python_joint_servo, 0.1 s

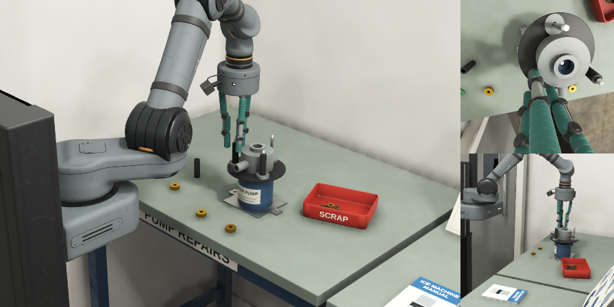R joints 33 -54 33 93 -17 64 -29, 558 57 158, -1 1 -100, 52 -85 -1, 28. Torso joints 820. Base. Camera -686 -1116 912, 66 63 -42, 70 -72 2
arm.servo_j([0.575, -0.938, 0.570, 1.619, -0.293, 1.124, -0.498])
arm.gripper.move(0.028)
torso.move(0.820)
base.move(0.000, 0.000, 0.000)

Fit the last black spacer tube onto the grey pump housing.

arm.servo_j([0.568, -0.930, 0.550, 1.612, -0.305, 1.157, -0.509])
